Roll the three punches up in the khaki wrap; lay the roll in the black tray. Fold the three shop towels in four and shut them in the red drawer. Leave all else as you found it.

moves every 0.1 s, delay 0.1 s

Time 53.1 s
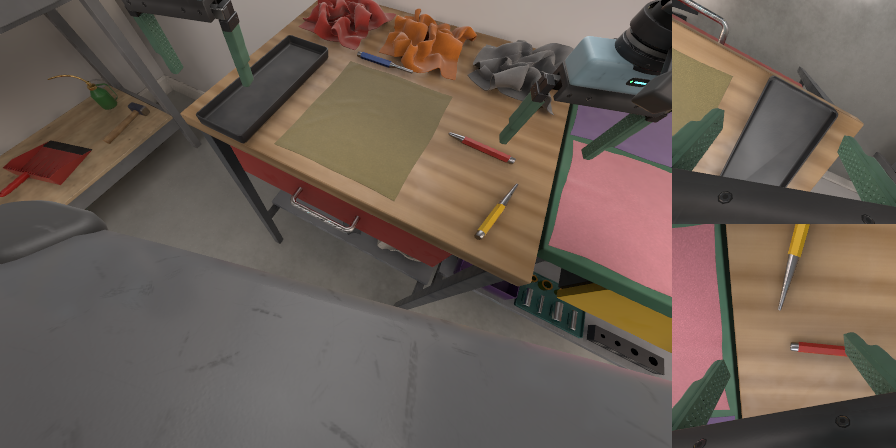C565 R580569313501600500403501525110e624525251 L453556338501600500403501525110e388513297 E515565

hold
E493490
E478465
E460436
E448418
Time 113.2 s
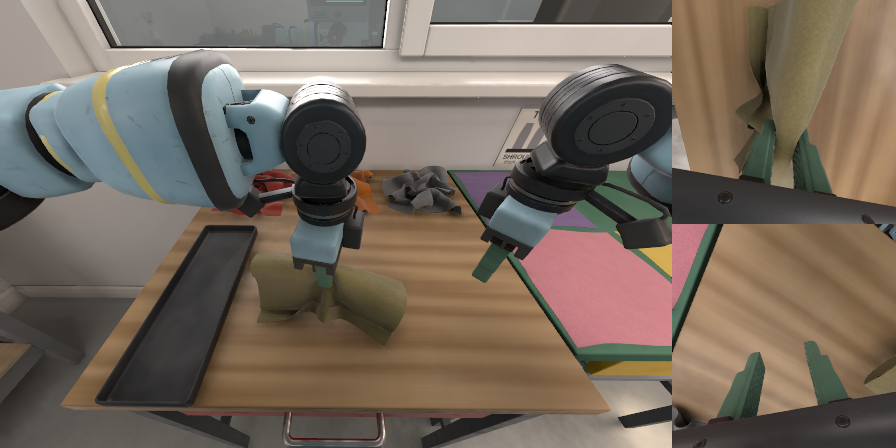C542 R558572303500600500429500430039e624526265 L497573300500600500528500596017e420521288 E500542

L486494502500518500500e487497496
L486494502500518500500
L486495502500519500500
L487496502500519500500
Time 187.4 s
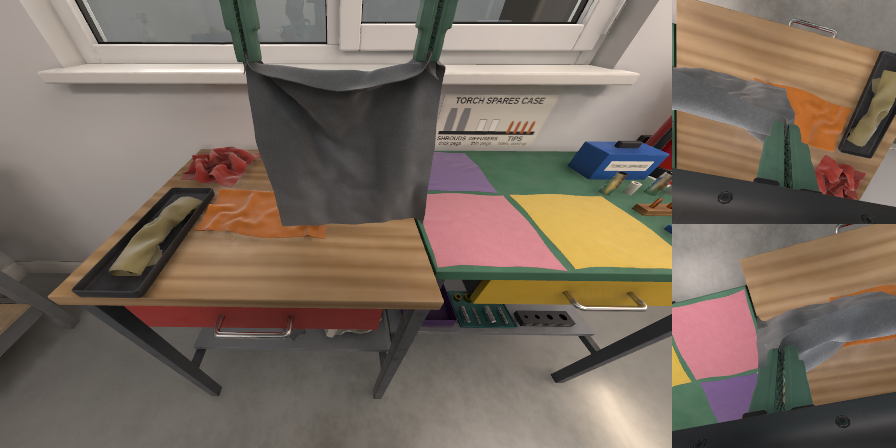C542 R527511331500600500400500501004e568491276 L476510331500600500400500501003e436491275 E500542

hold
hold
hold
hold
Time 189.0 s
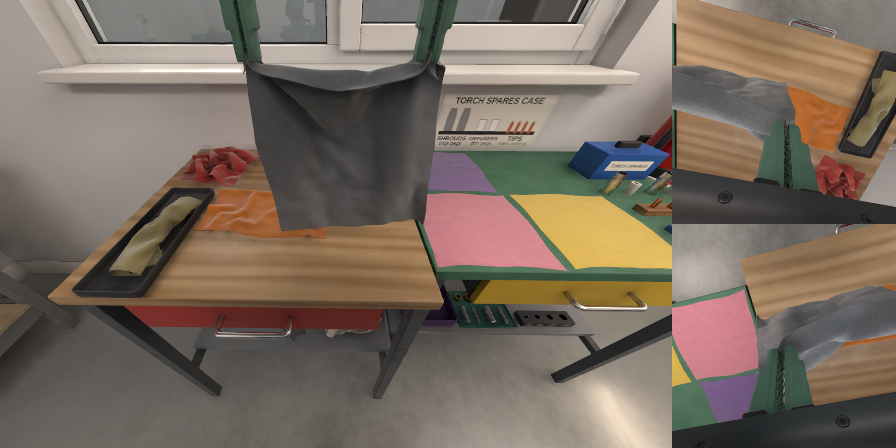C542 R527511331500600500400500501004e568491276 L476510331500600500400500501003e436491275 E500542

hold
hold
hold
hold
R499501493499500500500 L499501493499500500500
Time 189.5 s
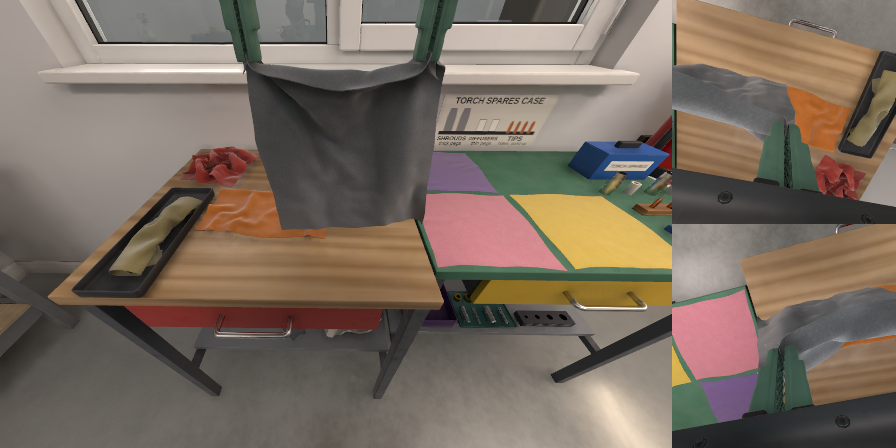C542 R527511330500600500400500501004e568491276 L476510331500600500400500501003e436491275 E500542

R499502485498500500500 L499502485498500500500
R499502478498500500500 L498501479498500500500
R498502474497500500500 L498502475497500500500
R498502472496500500500 L498502472497500500500
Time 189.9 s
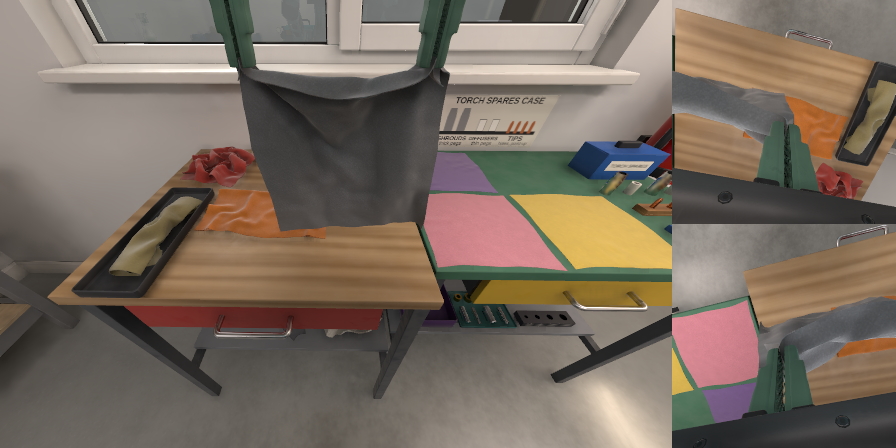C542 R526511322500600497400500501004e575490275 L475511323500600497400500501003e428490274 E500542

R497503471496500500500e516496494 L498502471496500500500e479496492
R498503469496500500500e516496493 L498502470496500500500e481496492
R498503469496500500500e515497494 L498503469496500500500e481498493
R498503471496500501500e513499495 L498504471496500500500e482499493
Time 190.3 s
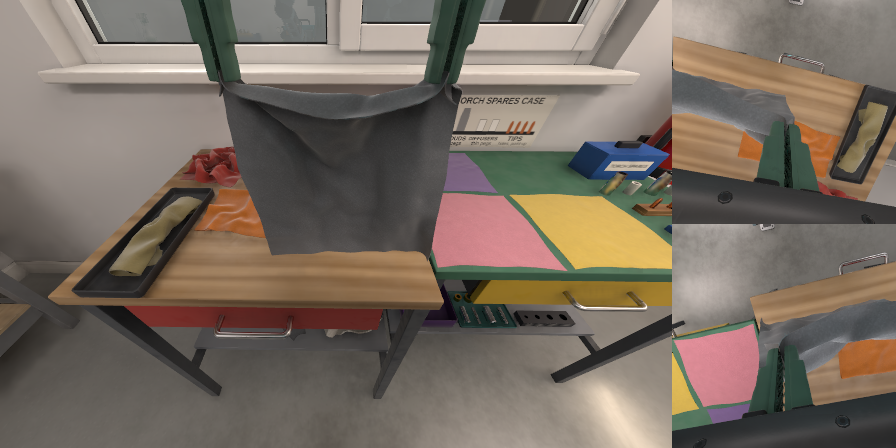C542 R525513309500600492400500501004e582489272 L475512310500600492400500501003e419489271 E500542

R498503473496500500500e512499495 L498503474496500500500e485499494
R498504476496500500500 L498503477496500500500e487500495
R498504479497500500500e508504500 L498504480e489501496
R499505485e506507503 L499505486498500500500e491504499
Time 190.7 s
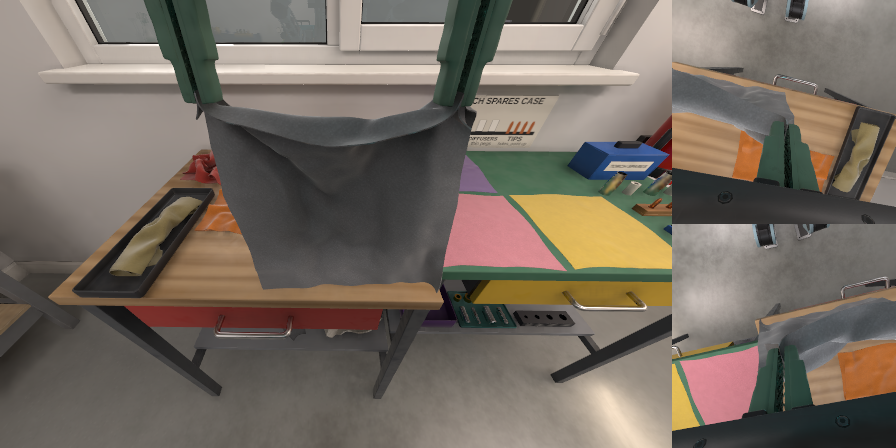C542 R524514298500599487400500501004e587489271 L474514299500599488400500501003e413488268 E500542

R499505492499500500500e504507504 L500505491e494506503
R500506498 L500506497e496508505
R500507502499500500500 L499507502e498508506
R500509505 L500509505
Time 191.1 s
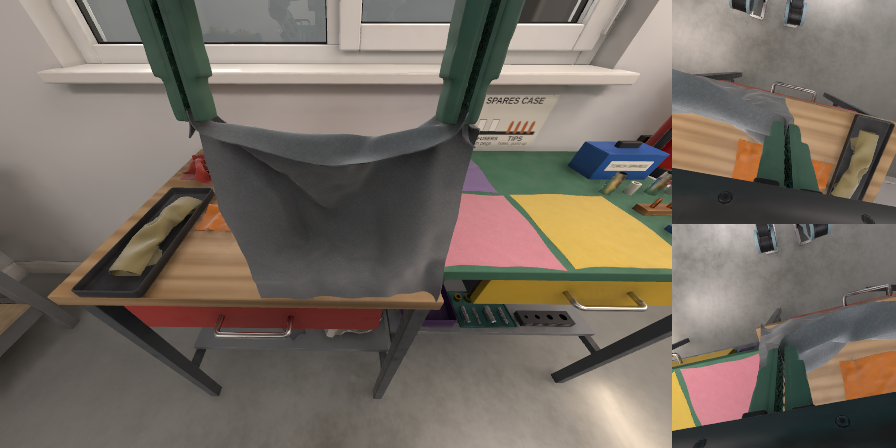C542 R524517296500599486400500501004e588492272 L473516297500599487400500501003e411491270 E500542

R500510507 L500510507
R500511508 L500511508
R500510509 L500510509
R500510511 L500510511
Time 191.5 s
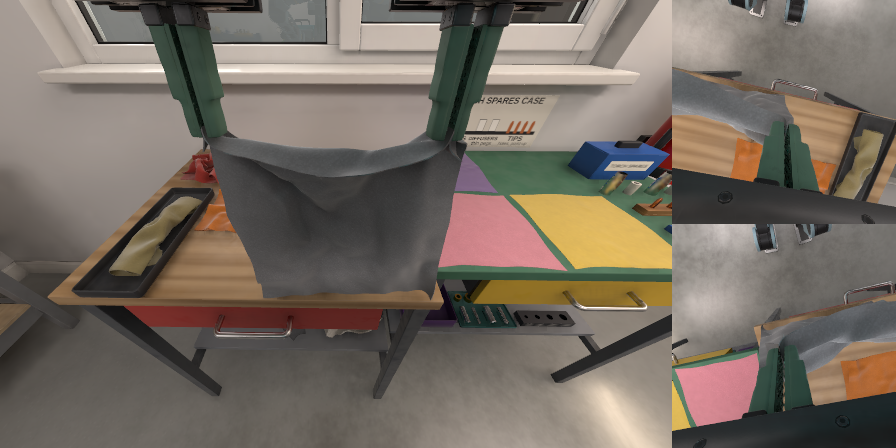C542 R524522300500599486400500501004e588494274 L473520300500599486400500501003e411494272 E500542

R501509514 L501509514
R501508517 L501509516
R500509518 L500509518
R500510518 L500509519
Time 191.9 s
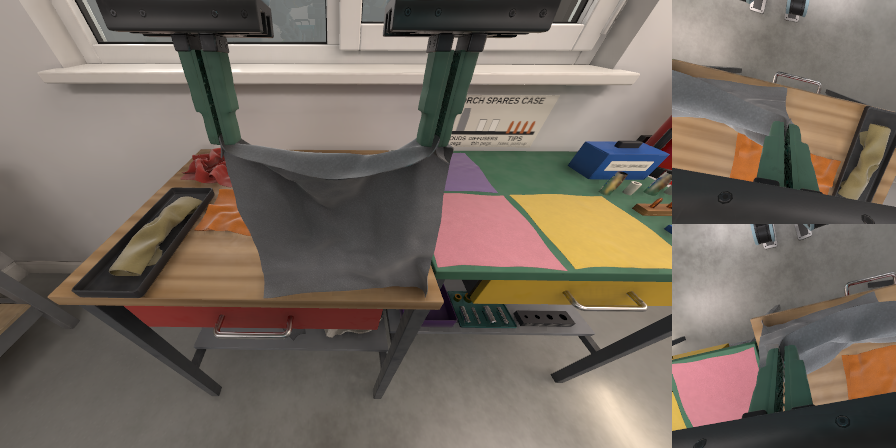C542 R524526307500599486400500501004e586497277 L474525308500599486400500501003e413497275 E500542

R500510519 L500510518
R501510519501500500500 L500511518
R500511518 L500512518
R500513517501500500500e496504504 L500513517501500500500e506504504
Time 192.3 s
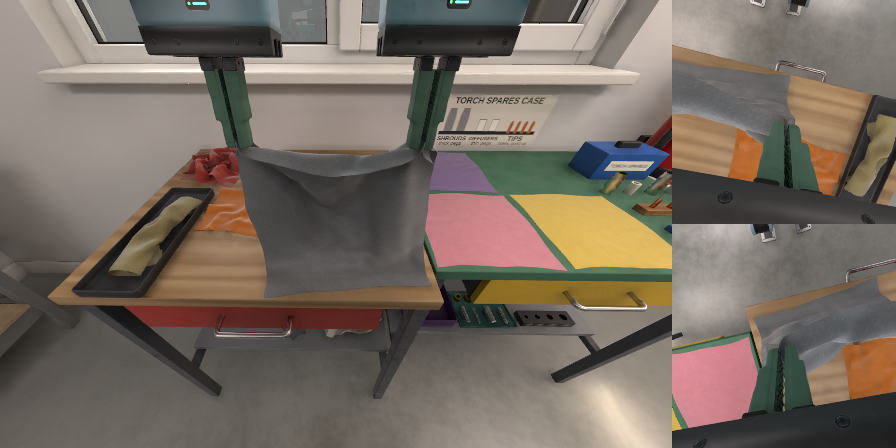C542 R524530315500599486400500501004e584500280 L474529315500599486400500501003e416500278 E500542

R500515517502500500500e496501502 L500515517e505501502
R501514518e497502502 L500515517502500500500e505502503
R501515518502500500500 L500515517
R500516517 L500515517502500500500
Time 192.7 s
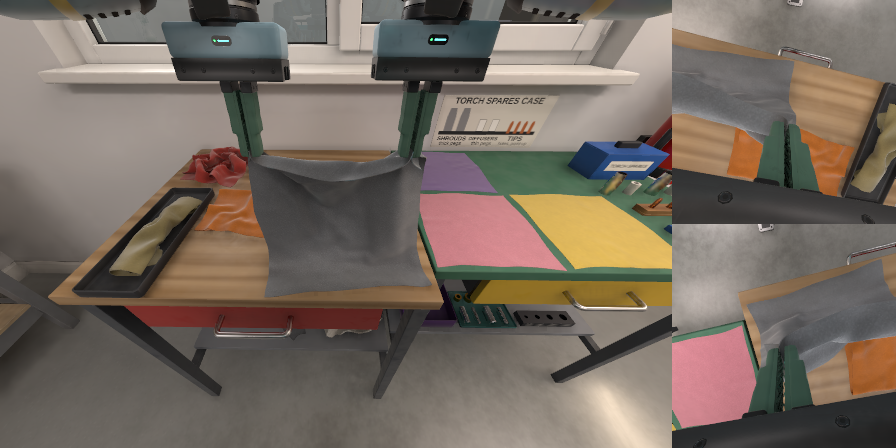C542 R525537322500599488400500501004e582502281 L474536323500599488400500501003e418502280 E500542

R500516516502500500500 L500516516
R500516515 L500517516502500500500
R501517516502500500500 L501517516
R500518516 L500518515501500500500
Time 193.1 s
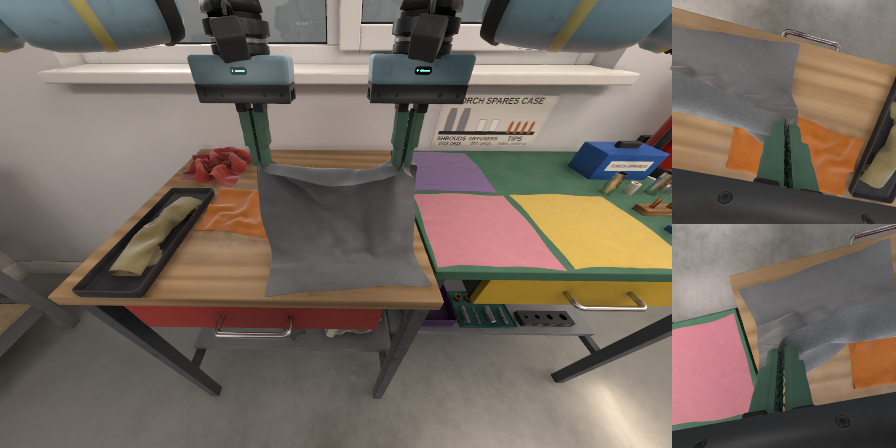C542 R525544329500600490400500501004e580506284 L474543330500600490400500501003e420506283 E500542

R500518515502500500500 L500518515502500500500
R500518514 L500518514
R500516513 L500516513
R500514511501500500500e496504502 L501514511501501500500e504504502
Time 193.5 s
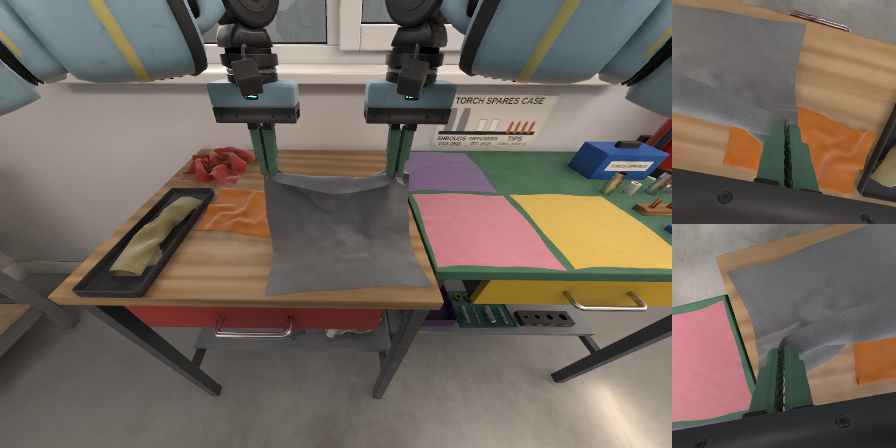C542 R525552335500600492400500501004e578511286 L474551336500600492400500501003e422510285 E500542

R501510508 L500510508
R501505504 L500505503501500500500
L500502501
hold
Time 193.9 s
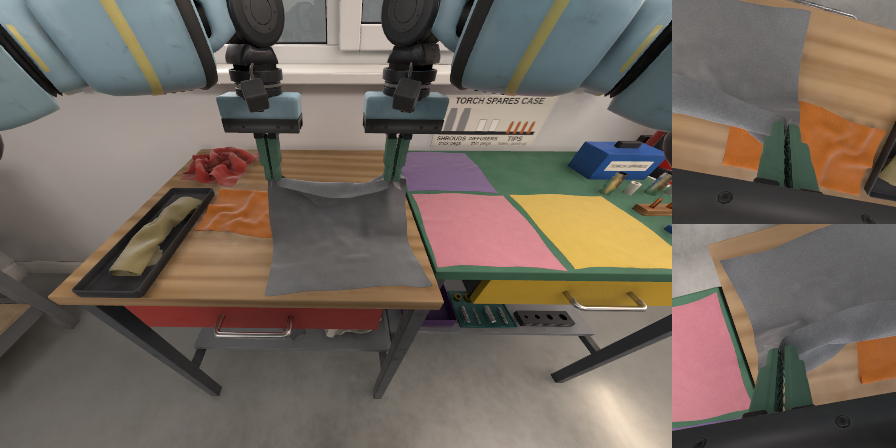C542 R525555337500600493400500501004e578511286 L474554338500600493400500501003e423511285 E500542

hold
hold
R501502498 L501502497
R502505495 L502505494
R502507493 L502507491500499500500
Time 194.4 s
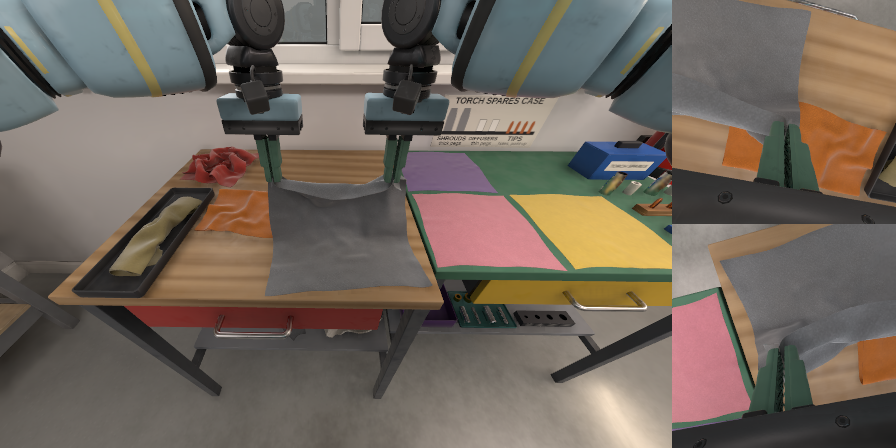C542 R525556336500600493400500501004e579511286 L475555337500600493400500501003e422511285 E500542

R503508492 L503508490
R503509491500499500500 L503509490
R503510491 L503509489
R503510490 L503509488500499500500
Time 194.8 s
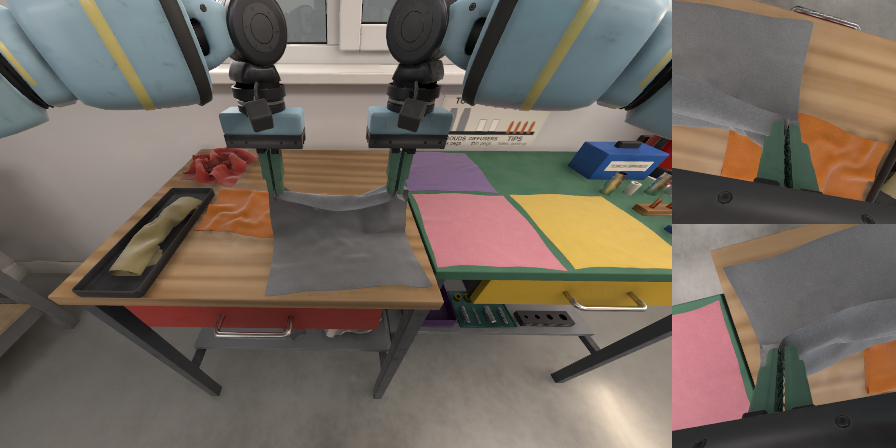C542 R526560333500600493400500500004e584513286 L476558333500600493400500500003e418512285 E500542

R503509490 L504510488
R503510489500499500500 L504511487
R503511489 L503511486500499500500
R503511488499499500500 L503511485
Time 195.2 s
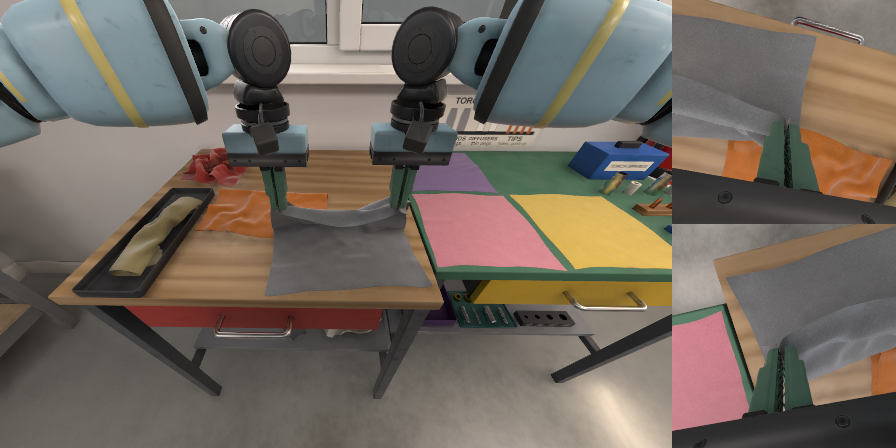C542 R528564328500600493400500499004e589514285 L477563327500600493400500499003e415513284 E500542

R503512487 L503511484500499500500e494499498
R503513487500498500500 L503512484
R503512487 L503512483500499500500
R502512487e510501496 L503513484499498500500
